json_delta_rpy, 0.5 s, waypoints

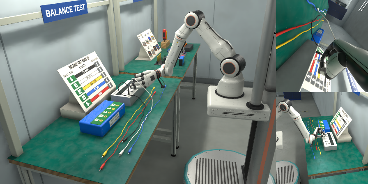R 709 -27 115, 97 11 -22, -9 99 8, 0, tips 23 53 155, 26 78 158, 9 64 89, -14 61 79, -32 60 72. Base. Camera 229 1411 756, 26 -87 -42, -96 -26 -5

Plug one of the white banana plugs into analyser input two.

{"arm": {"position": {"x": -2.0, "y": -3.4, "z": -6.5}, "rotation": {"roll": 0.0, "pitch": 0.0, "yaw": -0.5}, "thumb": {"thumb_x": 2.3, "thumb_y": 8.3, "thumb_z": -4.1}, "index": {"index_x": 1.6, "index_y": -8.9, "index_z": -4.9}, "middle": {"middle_x": 0.0, "middle_y": 0.1, "middle_z": 0.0}, "ring": {"ring_x": -0.4, "ring_y": 0.6, "ring_z": 0.4}, "little": {"little_x": 0.5, "little_y": 0.0, "little_z": 0.1}}}
